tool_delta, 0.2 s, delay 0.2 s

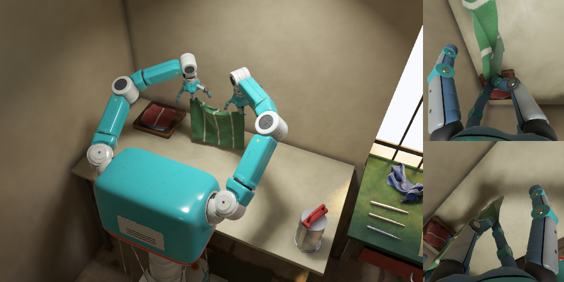R 135 1157 1337, 9 98 15, -36 18 -92, 0, tips 0 -5 124, 76 0 122, 0 4 127, -75 0 122. L -83 1159 1434, 7 99 16, 11 15 -98, 0, tips 0 5 122, 76 0 121, 0 -7 122, -75 0 122. Base. Camera 1460, 0 71 71, 100 0 0

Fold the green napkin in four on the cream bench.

R501494503502500500501t500525481i500500500m500460468r499500500 L503494504502501535500t500480485i500500500m500529476r499500500 B500500500
